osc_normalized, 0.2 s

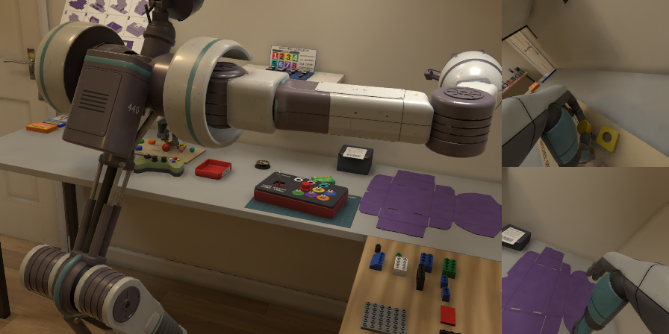R 714 -635 282, 0 1 -100, 99 -16 0, 119, tips 21 -14 152, 30 130 154, 6 130 155. L 762 452 20, 0 0 -100, -34 -94 0, 11, tips 25 -35 133, 26 -79 135, 9 -54 85. Base. Camera -881 -785 729, 83 43 -36, 48 -88 5

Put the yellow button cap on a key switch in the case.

[0.000, 0.000, 0.000, 0.000, 0.000, 0.000, -1.00, 0.000, 0.000, 0.000, 0.000, 0.000, 0.000, 0.000, 0.000, 0.000, -0.011, -0.044, 0.200, -0.001, 0.005, -0.099, 1.00, 0.000, 0.000, 0.000, 0.000, 0.000, 0.000, 0.000, 0.000, -0.009, 0.000, 0.000, 0.000]
